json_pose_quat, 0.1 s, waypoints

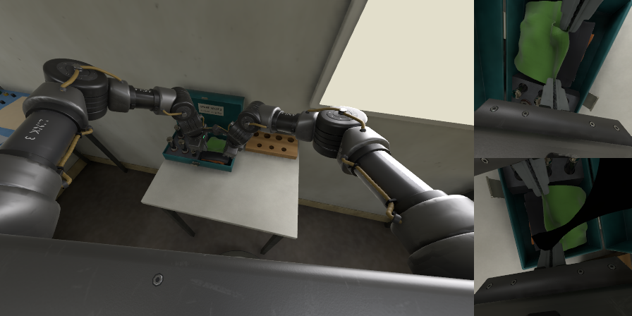R 591 95 66, 25 34 -91, 97 -13 22, 2. L 605 197 66, 21 -7 -97, -97 13 -22, 3. Base. Head 5 55. Camera 122 6 690, 57 5 -82, 9 -100 0
{"right": {"position": [0.591, 0.095, 0.066], "rotation": [0.040, -0.720, -0.660, -0.211], "gripper": 0.002}, "left": {"position": [0.605, 0.197, 0.066], "rotation": [0.059, -0.653, 0.749, -0.095], "gripper": 0.003}, "base": [0.000, 0.000, 0.000], "head": [0.086, 0.959]}

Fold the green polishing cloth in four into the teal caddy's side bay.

{"right": {"position": [0.576, 0.096, 0.051], "rotation": [0.059, -0.725, -0.657, -0.198], "gripper": 0.000}, "left": {"position": [0.590, 0.198, 0.049], "rotation": [0.045, -0.656, 0.750, -0.076], "gripper": 0.000}, "head": [0.102, 0.959]}
